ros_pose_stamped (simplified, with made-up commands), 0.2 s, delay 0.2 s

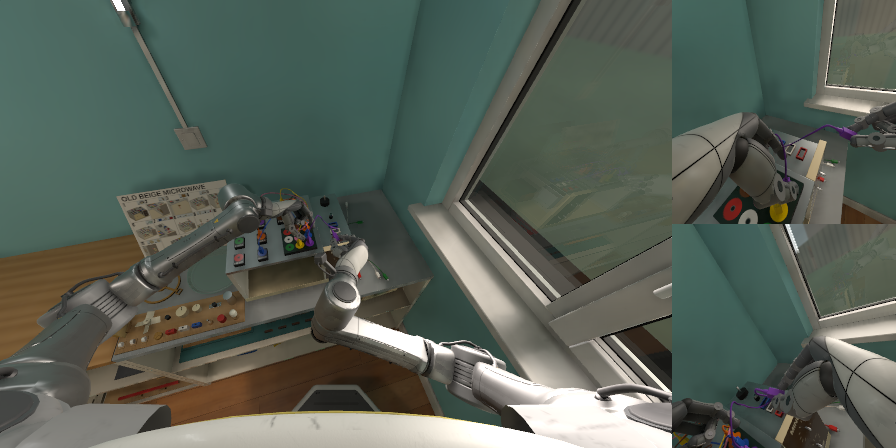R 526 -6 1116, 77 42 -47, 49 -87 3, 1, tips 16 38 135, 17 61 135, 7 48 69, -11 46 61. L 590 94 1081, -22 -45 -86, -87 49 -4, 22, tips 14 -24 134, 17 -77 136, 6 -48 84, -11 -44 74. Base. Head 0 49. Camera 134 1 1636, 66 0 -75, 0 -100 0
right_pose: {position: {x: 0.5264, y: -0.0063, z: 1.1161}, orientation: {x: -0.827, y: -0.224, z: -0.501, w: 0.120}}
right_gripper: {position: 0.0008}
right_thumb: {thumb_x: 0.0164, thumb_y: 0.0379, thumb_z: 0.1349}
right_index: {index_x: 0.0172, index_y: 0.0615, index_z: 0.1352}
right_middle: {middle_x: 0.0075, middle_y: 0.0483, middle_z: 0.0686}
right_ring: {ring_x: -0.0106, ring_y: 0.0459, ring_z: 0.0611}
left_pose: {position: {x: 0.5897, y: 0.0941, z: 1.0814}, orientation: {x: 0.481, y: -0.837, z: 0.147, w: 0.217}}
left_gripper: {position: 0.0219}
left_thumb: {thumb_x: 0.0142, thumb_y: -0.0242, thumb_z: 0.1342}
left_index: {index_x: 0.0166, index_y: -0.0770, index_z: 0.1355}
left_middle: {middle_x: 0.0063, middle_y: -0.0476, middle_z: 0.0836}
left_ring: {ring_x: -0.0107, ring_y: -0.0435, ring_z: 0.0737}
base: {forward: 0.0000, left: 0.0000, turn_left: 0.000}
head: {pan: 0.001, tilt: 0.850}

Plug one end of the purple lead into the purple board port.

right_pose: {position: {x: 0.5270, y: 0.0129, z: 1.1214}, orientation: {x: -0.783, y: -0.212, z: -0.580, w: 0.077}}
right_gripper: {position: 0.0000}
right_thumb: {thumb_x: 0.0193, thumb_y: 0.0467, thumb_z: 0.1320}
right_index: {index_x: 0.0181, index_y: 0.0532, index_z: 0.1323}
right_middle: {middle_x: 0.0072, middle_y: 0.0481, middle_z: 0.0680}
right_ring: {ring_x: -0.0106, ring_y: 0.0462, ring_z: 0.0605}
left_pose: {position: {x: 0.5802, y: 0.0963, z: 1.1167}, orientation: {x: 0.543, y: -0.783, z: 0.129, w: 0.275}}
left_gripper: {position: 0.0214}
left_thumb: {thumb_x: 0.0142, thumb_y: -0.0236, thumb_z: 0.1340}
left_index: {index_x: 0.0164, index_y: -0.0766, index_z: 0.1355}
left_middle: {middle_x: 0.0064, middle_y: -0.0473, middle_z: 0.0807}
left_ring: {ring_x: -0.0107, ring_y: -0.0433, ring_z: 0.0721}
base: {forward: -0.0001, left: 0.0001, turn_left: 0.001}
head: {pan: -0.001, tilt: 0.850}
